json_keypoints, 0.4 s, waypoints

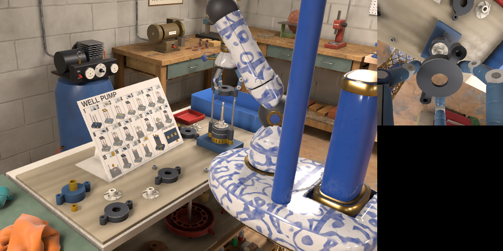R 417 -229 276, 0 0 -100, 0 -100 0, 67, tips 0 -43 146, 35 20 146, -36 21 146. Base. Camera -420 961 737, 60 -70 -40, -75 -66 4
{"arm": {"points": [417.3, -229.6, 396.1, 417.1, -185.5, 276.3, 417.2, -272.9, 276.0], "thumb": [0.0, -42.5, 146.1], "index": [35.3, 20.4, 145.7], "middle": [-36.2, 21.0, 146.2]}, "base": [0.0, 0.0, 0.000]}

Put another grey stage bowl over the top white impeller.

{"arm": {"points": [417.5, -228.5, 386.6, 417.2, -191.6, 266.7, 417.3, -264.6, 266.5], "thumb": [0.0, -27.6, 142.5], "index": [18.0, 10.3, 140.7], "middle": [-17.7, 8.4, 141.0]}, "base": [-0.1, 0.2, 0.000]}
